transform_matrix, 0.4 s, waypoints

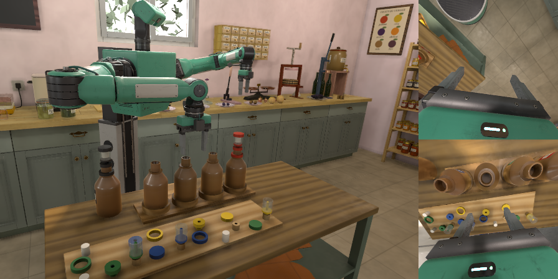R 517 -334 258, 1 0 -100, 55 83 1, 71. L 462 384 381, 0 0 -100, 0 100 0, 110. Base. Camera 929 -1141 578, -38 87 -30, 91 41 4
right matrix: -0.834 0.551 0.007 0.517 0.551 0.834 0.005 -0.334 -0.003 0.008 -1.000 0.258; gripper: 0.071
left matrix: -1.000 0.000 -0.002 0.462 0.000 1.000 -0.002 0.384 0.002 -0.002 -1.000 0.381; gripper: 0.110
base: 0.000 0.000 0.000

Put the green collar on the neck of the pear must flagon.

right matrix: -0.834 0.552 0.005 0.469 0.552 0.834 0.001 -0.471 -0.004 0.004 -1.000 0.202
left matrix: -1.000 0.000 -0.001 0.462 0.000 1.000 -0.001 0.384 0.001 -0.001 -1.000 0.381
